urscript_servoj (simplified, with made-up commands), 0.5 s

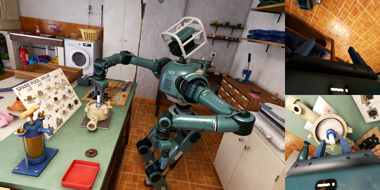R joints 102 4 -98 61 -82 95 20, 544 -22 988, 2 -13 -99, 58 -80 12, 45. L joints 100 100 -115 129 -101 79 -149, 281 403 853, 0 0 -100, 0 100 0, 110. Torso joints 359. Base. Camera 602 989 1437, -30 -87 -38, -95 27 12
right: servoj([1.7724, 0.0753, -1.7125, 1.0691, -1.4276, 1.6552, 0.3492])
right: rq_move(151)
left: servoj([1.7392, 1.7371, -1.9994, 2.2555, -1.7604, 1.3863, -2.5990])
left: rq_move(0)
set_torso([0.359])
set_base([0.000, 0.000, 0.0000])

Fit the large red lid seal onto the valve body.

right: servoj([1.8534, 0.0535, -1.6975, 1.0100, -1.3708, 1.7233, 0.3103])
left: servoj([1.7381, 1.7364, -2.0008, 2.2549, -1.7618, 1.3841, -2.5985])
set_base([0.000, 0.000, -0.0001])
